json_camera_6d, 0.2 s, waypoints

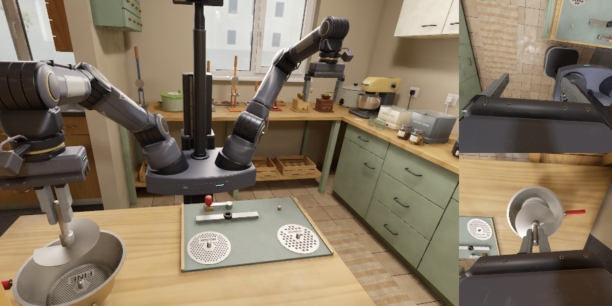R -301 111 431, -4 92 40, -95 9 -30, 11. L 328 -197 871, -4 92 40, -98 4 -21, 110. Base. Camera 1370, 4 -92 -40
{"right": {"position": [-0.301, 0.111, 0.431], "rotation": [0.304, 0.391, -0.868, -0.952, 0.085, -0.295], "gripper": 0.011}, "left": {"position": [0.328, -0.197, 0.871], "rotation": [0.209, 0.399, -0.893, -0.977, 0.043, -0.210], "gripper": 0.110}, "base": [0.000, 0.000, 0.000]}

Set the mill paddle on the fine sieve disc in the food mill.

{"right": {"position": [-0.301, 0.121, 0.435], "rotation": [0.304, 0.391, -0.869, -0.952, 0.086, -0.295], "gripper": 0.000}, "left": {"position": [0.328, -0.197, 0.871], "rotation": [0.209, 0.398, -0.893, -0.977, 0.044, -0.209], "gripper": 0.110}, "base": [0.000, 0.000, 0.000]}
